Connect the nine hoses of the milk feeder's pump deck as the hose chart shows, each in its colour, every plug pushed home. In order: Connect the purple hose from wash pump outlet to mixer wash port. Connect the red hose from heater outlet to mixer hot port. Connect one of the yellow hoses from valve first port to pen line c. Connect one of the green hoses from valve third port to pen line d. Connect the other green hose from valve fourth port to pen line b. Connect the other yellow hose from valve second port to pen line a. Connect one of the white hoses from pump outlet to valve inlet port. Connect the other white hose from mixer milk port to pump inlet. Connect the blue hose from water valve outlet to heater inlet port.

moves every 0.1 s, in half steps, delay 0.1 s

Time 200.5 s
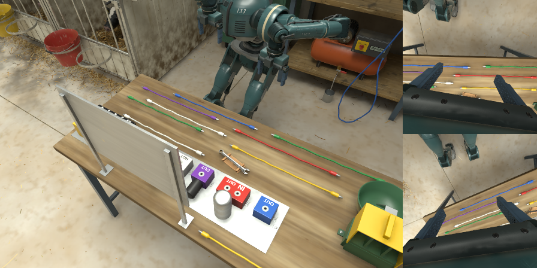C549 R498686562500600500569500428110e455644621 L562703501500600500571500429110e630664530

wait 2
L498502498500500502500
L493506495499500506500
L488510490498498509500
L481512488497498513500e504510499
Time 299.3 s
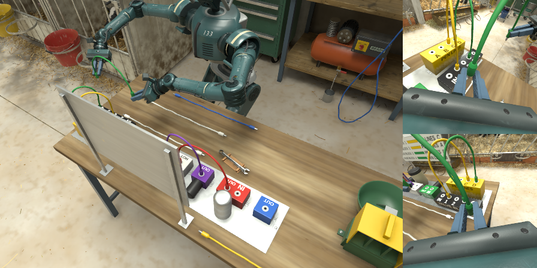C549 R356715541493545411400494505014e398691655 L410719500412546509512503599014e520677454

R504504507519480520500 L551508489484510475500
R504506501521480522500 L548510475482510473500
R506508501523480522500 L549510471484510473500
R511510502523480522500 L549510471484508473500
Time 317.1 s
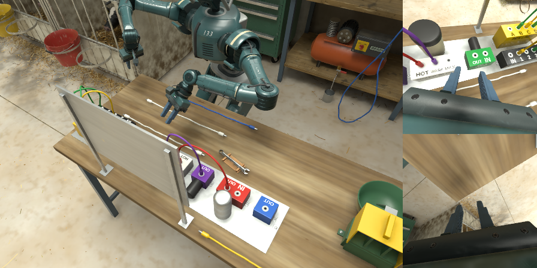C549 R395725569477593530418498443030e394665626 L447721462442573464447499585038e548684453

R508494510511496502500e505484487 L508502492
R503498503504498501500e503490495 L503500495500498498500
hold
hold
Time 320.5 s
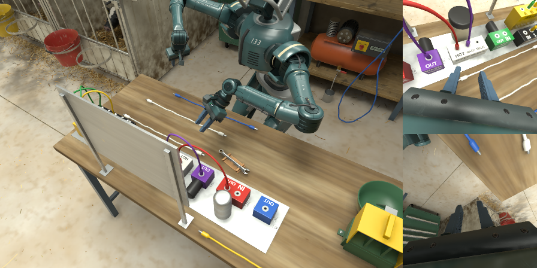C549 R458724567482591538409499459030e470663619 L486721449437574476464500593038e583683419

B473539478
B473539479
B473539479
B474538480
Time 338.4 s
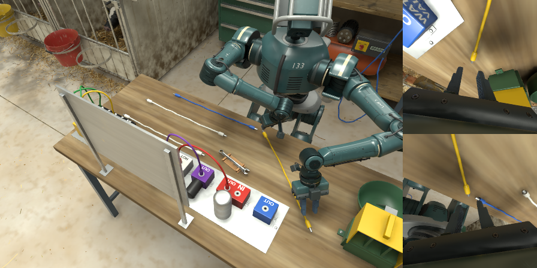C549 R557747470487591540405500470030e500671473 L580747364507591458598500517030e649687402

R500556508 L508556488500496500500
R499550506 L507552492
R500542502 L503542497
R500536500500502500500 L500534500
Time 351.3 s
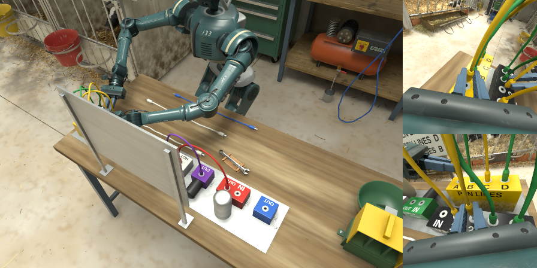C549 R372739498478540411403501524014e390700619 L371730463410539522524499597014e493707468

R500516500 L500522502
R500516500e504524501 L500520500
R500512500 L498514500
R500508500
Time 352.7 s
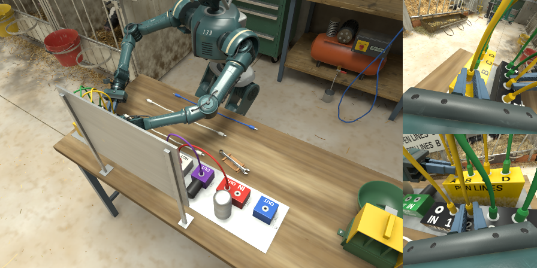C549 R371745498478537410403500524014e392709619 L371737463409536522523500597015e492713471

R495564505e502508491 L502564498499502488500
R495562503519502492500e497490486 L499564496498502482500
R495560503521502491500e494478483 L499564496497502478500
R495552503517502494500e496484491 L499556496
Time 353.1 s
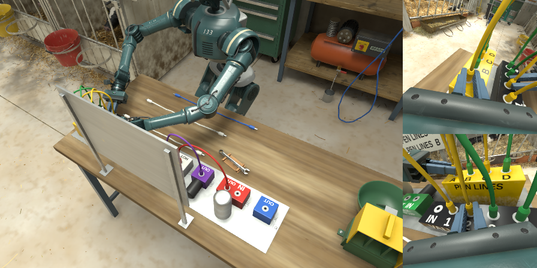C549 R371746498478538410403501524014e392708618 L370738464410537523524500597014e491712471

R497544503511502495500 L502546498499500488500
R498532502507500496500 L502534498498500492500
R500518502506500499500 L502520500499500496500
R500508502504500499500 L502508500500500498500
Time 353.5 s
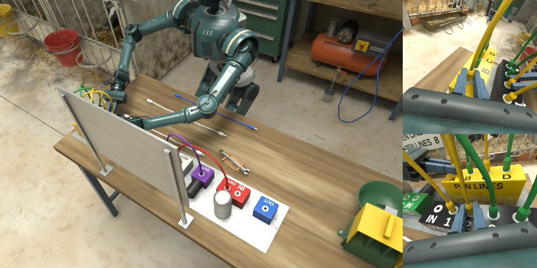C549 R371746498478539411403501524014e392709619 L370738464410537522524500597014e492712470

R502498502502500500500 L502498500500500500500
R502496502500500500500 L500496502
hold
hold
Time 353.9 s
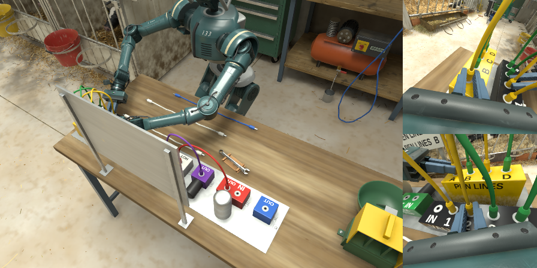C549 R371746498478539411403500524014e392709619 L370738464410537522524500597014e493712469

R502496502500498500513 L502496502500500500513
hold
L502496500
hold
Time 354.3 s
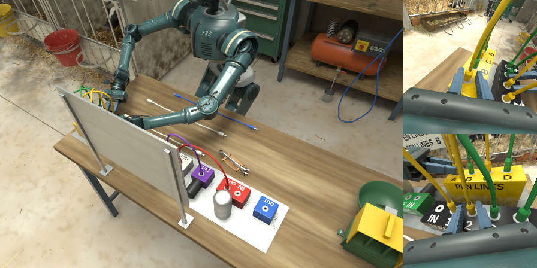C549 R372745498478539410403500524027e392708619 L371737464410537522524500597027e493711469

R500500502 L503502497
R505494523 L523496495
R510488547 L547488490
R515484558 L568472493
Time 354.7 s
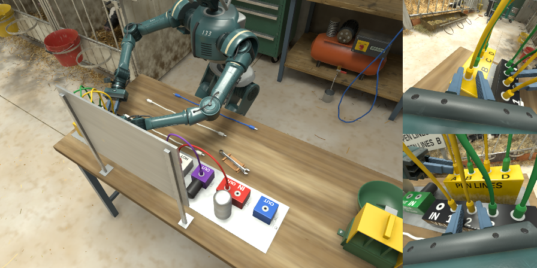C549 R373744503478539411403500524027e392708625 L376735462410537522524500597027e499711466

R517484560 L579458503e585458449
R514486554 L582450519e588448454
R510488545 L582452537e582446464
R507490533 L576468559e572448474
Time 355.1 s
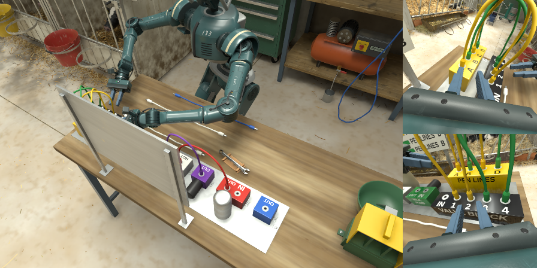C549 R376740515478539410403500524027e393707637 L393725466410537522524500597027e518701456

R507492521 L569484573500500498500e558450483
R503494514 L560494577
R503498512500500500503 L554496578502500500503e536500496
R503498512504498501500 L554500576499502496500e531532501
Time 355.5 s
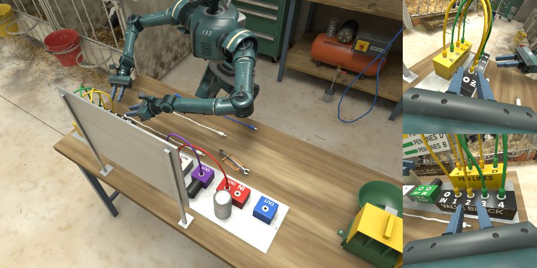C549 R377739518478539410403500524028e393705641 L405723481410538522524501597027e526693454

R500498516513496501500 L557504575494504491500e529522500
R498500521521492504500e488430501 L549508555488506484500
R495506522528488504500e487414487 L529516522483510477500
R490508521532488505500e490412482 L513520495482512473500e491476496
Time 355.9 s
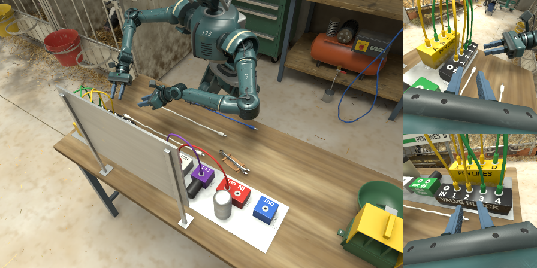C549 R377739523482551416402495518030e391692641 L416724495416549522528505596030e532694453

R490508521534486507500 L508522482481512471500e479466498
R491508523534486507500 L505520478479512472500
R491506523534486507500 L505518478479512472500
R492508520534486505500 L505520478479512472500
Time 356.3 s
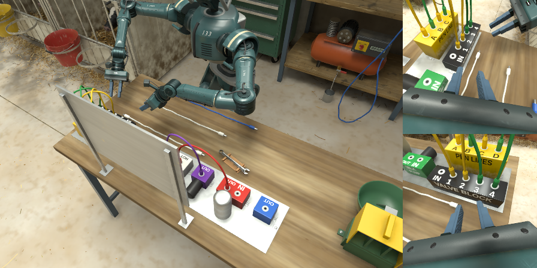C549 R374741528487570430401487505030e391678636 L418729490431569520538511592030e526688453

R492508520534486505500 L507520476479512472500
R493508522534486507500 L507518474479512472500
R491504523534486507500 L507516474479512472500
R491504523534486507500 L507518476480510474500
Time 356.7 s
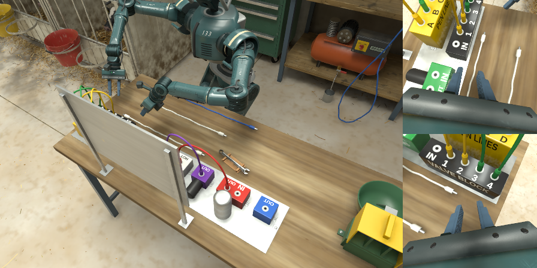C549 R372742532490585449402483490030e390674631 L419733485449585514550515585030e519684455

R490504521532486507500 L507518476480510474500
R489506523534488507500 L507516474479512472500
R489506523534488505500 L507514474479512472500
R489504523534486505500 L507516474479510472500
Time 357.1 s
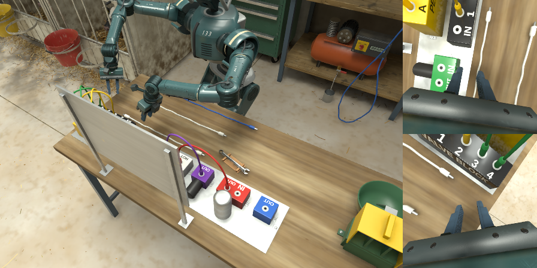C549 R370743537490595470405482476030e391671624 L421736480469595505560516578030e510681457

R489502523534486507500 L507514474480510474500
R489502523532486507500e505480458 L507514474480512474500
R489502523532486507500 L507512474479512472500
R489502523534486507500 L507512474479510472500
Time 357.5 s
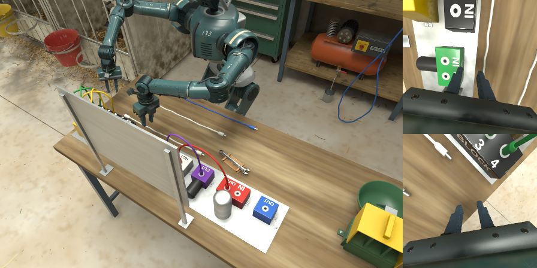C549 R368744542488599491408485463030e391668617 L423739475487599494569513571030e503679460

R489502523534486507500 L507512474480510474500
R489500523534486507500 L506512472480512474500
R487498523534486507500 L506512472479512472500
R488498521532488505500 L507510474482510473500
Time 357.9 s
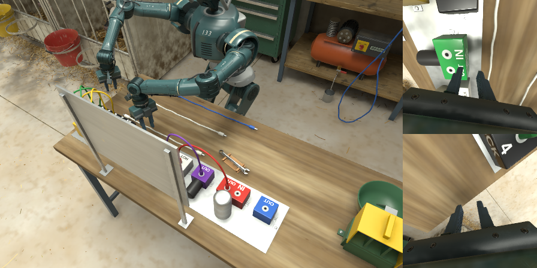C549 R365744547482597515414492450030e393667608 L424742469507598479577508563030e494677465

R490500521528488506500 L505508476482510475500
R491500516524490505500e504512479 L504506481486508481500
R492498512517492504500e500514484 L503504487489506486500
R495500507511496502500e500510492 L503502493492504492500
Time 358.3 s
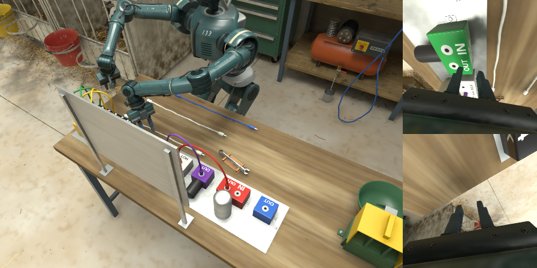C549 R363744551476591533419500442030e395668601 L425744464523591466582501557030e485678471

L502500498497502497500
hold
hold
hold
B499500505
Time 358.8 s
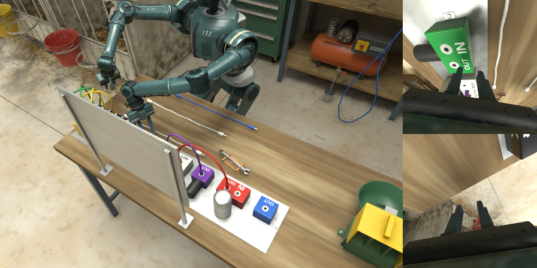C549 R363743552476591535419501441030e395669600 L426744464524591465583500556030e485678471

B496500518
B492499535
B489498550
R502498500 B487498561
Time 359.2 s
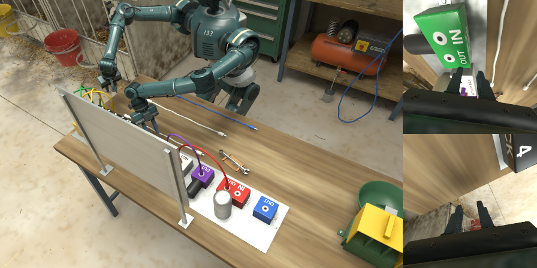C549 R366744545474591533422501437030e395669595 L433744461526591466579500561030e492678471

B487498564
B487497564
B488498557
B490498547
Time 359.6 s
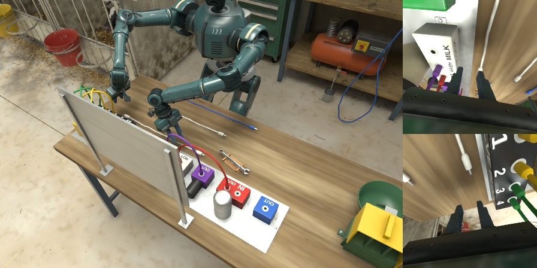C549 R382743520467591527437501422030e401669574 L466744452532591473565500576030e524678475

B493499532
B497500515
hold
hold
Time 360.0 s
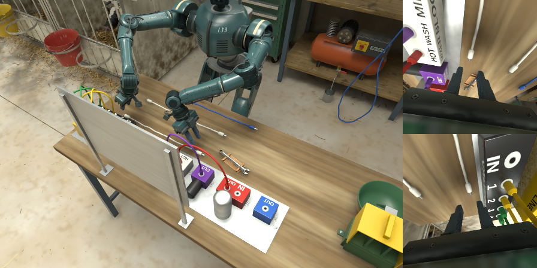C549 R390743511465590524444501417030e403669568 L479744451534591475558500581030e532678478

hold
hold
R498520502 L503520497500498500500
R495542503 L505542495500496500500
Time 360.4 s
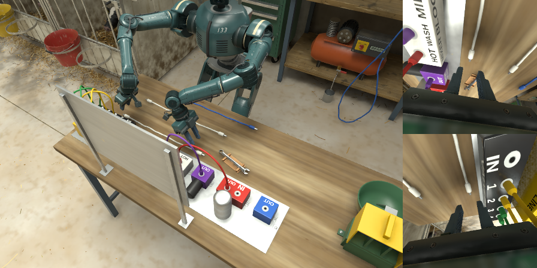C549 R389744512465591524444500417030e403669568 L478744451534591475558500581030e531679477

R491558504 L507556492500496500500
R493560504498502500500 L507560492500496500500
R497554503 L505552495500496500500
R498544502 L502544500
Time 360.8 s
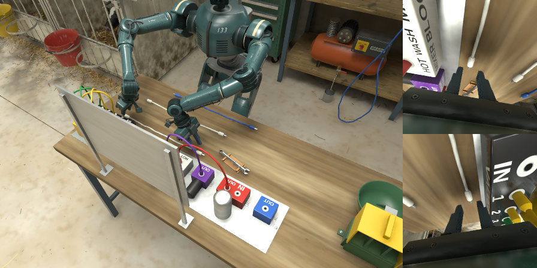C549 R388756512465591524443500418030e402676567 L480756449535591477556500583030e530685477

R500536500e496534499 L502536500
R500530500e496532499 L500530500
R500518500 L498518500
R500506500
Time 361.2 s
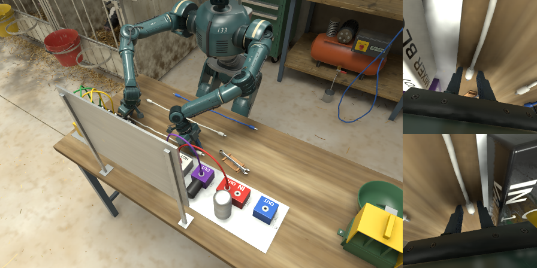C549 R388763513465591524443500418030e401681567 L480763449535591477555500583030e530689478

hold
hold
R500502500500500500470 L500502500500500500470
hold
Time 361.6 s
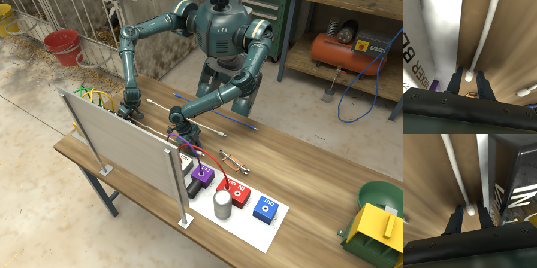C549 R388763513465591524443500418024e401682567 L480764449535591476555500583025e529689478

hold
hold
hold
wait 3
R500488500493500497500 L500488502500498508500
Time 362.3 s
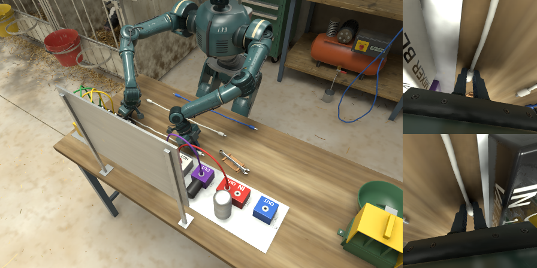C549 R388764513465591524443500418014e401682567 L480764449535591476555500583014e529689478

R502474498484500493500 L498474502500498518500
R502460498476502491500 L496460501500498527500
R502452498471502488500 L494452501499498533500
R502450498470504486500 L492448502499498535500
